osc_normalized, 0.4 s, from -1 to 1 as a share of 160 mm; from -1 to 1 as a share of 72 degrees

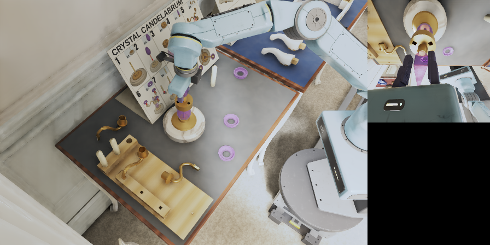R 700 -49 184, 0 0 -100, -43 -90 0, 34. Camera 708 526 878, 0 -55 -84, -100 1 -1

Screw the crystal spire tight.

[0.009, 0.002, 0.002, 0.000, -0.001, 0.010, 0.97]
